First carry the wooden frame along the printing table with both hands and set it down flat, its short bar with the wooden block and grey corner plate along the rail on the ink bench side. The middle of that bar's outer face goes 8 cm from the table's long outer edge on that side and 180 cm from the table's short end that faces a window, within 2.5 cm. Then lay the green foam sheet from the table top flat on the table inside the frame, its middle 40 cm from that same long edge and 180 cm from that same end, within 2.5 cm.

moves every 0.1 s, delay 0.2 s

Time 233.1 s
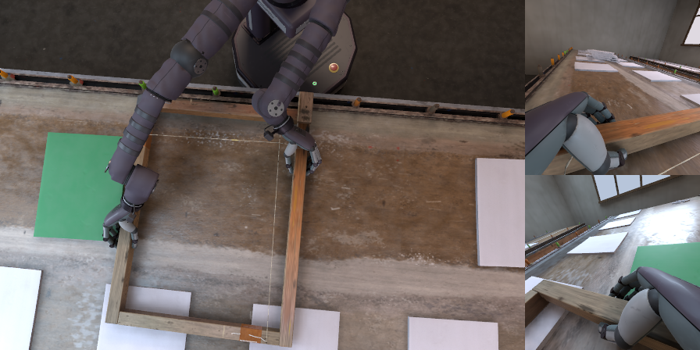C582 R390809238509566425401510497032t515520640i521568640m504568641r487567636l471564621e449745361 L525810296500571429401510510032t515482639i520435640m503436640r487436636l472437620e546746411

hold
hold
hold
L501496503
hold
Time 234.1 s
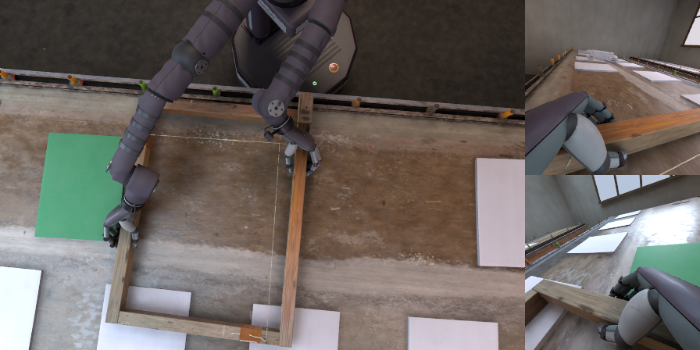C582 R390810238508566425400509497034t515519640i521568641m504568641r488567636l472564621e449747361 L525811296500570429401510510033t514483640i520434641m503435641r487436636l472436621e545748411

Ri500509500r499509500l500510500 Lt501510500m501491500r500489500l500488500
Rt500495500i500503500m500502500r499510501 Lt501506500i501495500l500490500
Rt500501500i500496500m500497500r499510501 Lt501500500
Lt500498500
Rr498507501 Li500501500r500501500
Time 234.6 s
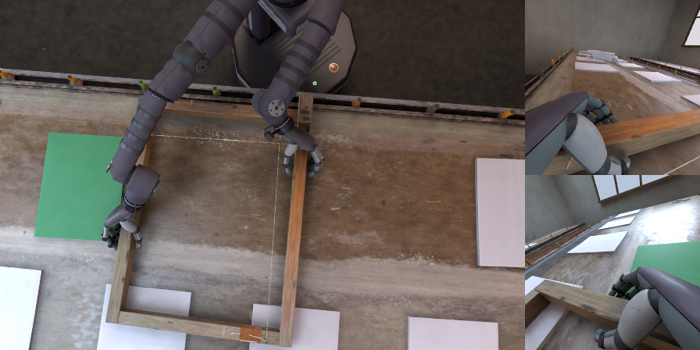C582 R391810238509565425401510497054t515509640i521578641m504577641r488574635l472576621e450748361 L525810296501570429401510510055t515494640i520423640m504425640r487424636l472423621e545748412

R500497505r498506501 L501496503
R500492506 L501490504
R499481508 L502480506
R499468511r499502500 L503467509
R497459514500500502500r500496500 L507458511
